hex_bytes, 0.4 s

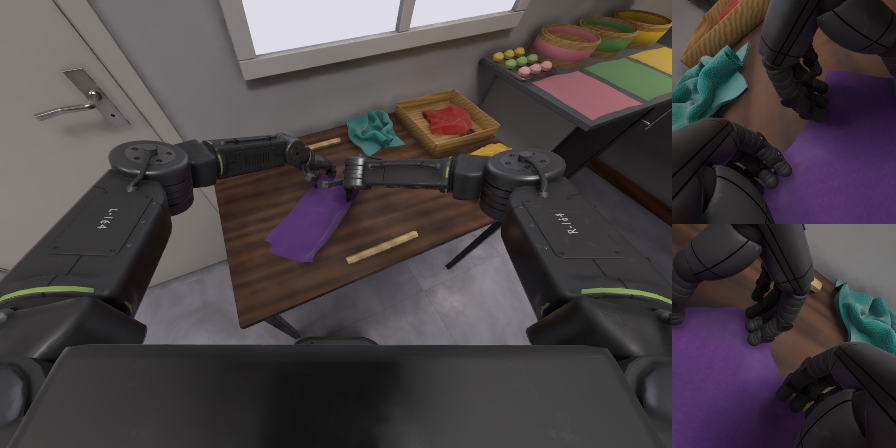R 39 556 471, 0 100 0, 0 0 100, 52, tips 13 7 104, 18 71 106, 3 72 105, -11 72 102, -23 73 92. L -41 557 512, 0 100 0, -76 0 -65, 52, tips 12 -7 105, 18 -72 105, 3 -72 105, -10 -72 102, -23 -74 91. Base. Head 0 58. Camera 1335, 0 85 53, 100 0 0

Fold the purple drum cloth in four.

7F58018178008008005988008008008008008008008008008008008008008008007FA7FE81E8008008005A3800800800800800800800800800800800800800800800800800800800800
